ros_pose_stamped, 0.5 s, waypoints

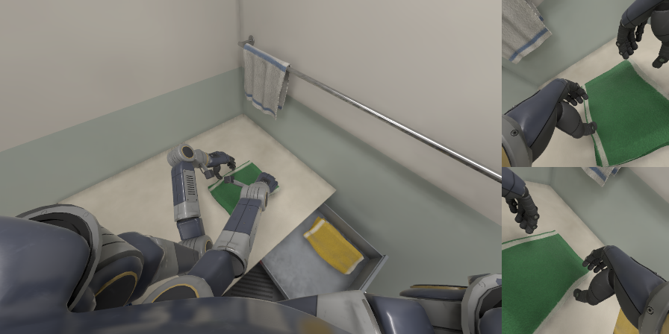R 437 23 907, 11 7 -99, 94 -33 8, 52, tips 15 13 124, 21 80 125, 4 81 125, -13 81 122, -28 83 110. L 497 181 907, 1 -13 -99, -79 61 -9, 51, tips 15 -14 124, 21 -80 125, 4 -80 125, -12 -81 121, -28 -83 110. Base. Head 9 54. Camera 105 13 1526, 57 9 -81, 15 -99 0
right_pose: {position: {x: 0.4369, y: 0.0229, z: 0.9071}, orientation: {x: 0.813, y: 0.578, z: 0.065, w: 0.005}}
right_gripper: {position: 0.0518}
right_thumb: {thumb_x: 0.0151, thumb_y: 0.0134, thumb_z: 0.1243}
right_index: {index_x: 0.0212, index_y: 0.0800, index_z: 0.1251}
right_middle: {middle_x: 0.0036, middle_y: 0.0806, middle_z: 0.1254}
right_ring: {ring_x: -0.0127, ring_y: 0.0809, ring_z: 0.1216}
right_little: {little_x: -0.0278, little_y: 0.0827, little_z: 0.1097}
left_pose: {position: {x: 0.4967, y: 0.1808, z: 0.9069}, orientation: {x: 0.439, y: -0.896, z: 0.061, w: 0.023}}
left_gripper: {position: 0.0513}
left_thumb: {thumb_x: 0.0149, thumb_y: -0.0137, thumb_z: 0.1241}
left_index: {index_x: 0.0211, index_y: -0.0803, index_z: 0.1251}
left_middle: {middle_x: 0.0035, middle_y: -0.0798, middle_z: 0.1251}
left_ring: {ring_x: -0.0124, ring_y: -0.0807, ring_z: 0.1213}
left_little: {little_x: -0.0279, little_y: -0.0829, little_z: 0.1095}
base: {forward: 0.0000, left: 0.0000, turn_left: 0.000}
head: {pan: 0.149, tilt: 0.949}

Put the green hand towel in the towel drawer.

right_pose: {position: {x: 0.4335, y: 0.0462, z: 0.8725}, orientation: {x: 0.877, y: 0.477, z: 0.055, w: -0.003}}
right_gripper: {position: 0.0516}
right_thumb: {thumb_x: 0.0150, thumb_y: 0.0132, thumb_z: 0.1243}
right_index: {index_x: 0.0212, index_y: 0.0797, index_z: 0.1251}
right_middle: {middle_x: 0.0036, middle_y: 0.0803, middle_z: 0.1253}
right_ring: {ring_x: -0.0126, ring_y: 0.0810, ring_z: 0.1217}
right_little: {little_x: -0.0278, little_y: 0.0824, little_z: 0.1097}
left_pose: {position: {x: 0.5327, y: 0.1665, z: 0.8731}, orientation: {x: 0.332, y: -0.942, z: 0.034, w: 0.041}}
left_gripper: {position: 0.0514}
left_thumb: {thumb_x: 0.0150, thumb_y: -0.0140, thumb_z: 0.1241}
left_index: {index_x: 0.0211, index_y: -0.0804, index_z: 0.1251}
left_middle: {middle_x: 0.0035, middle_y: -0.0799, middle_z: 0.1251}
left_ring: {ring_x: -0.0124, ring_y: -0.0805, ring_z: 0.1213}
left_little: {little_x: -0.0278, little_y: -0.0829, little_z: 0.1095}
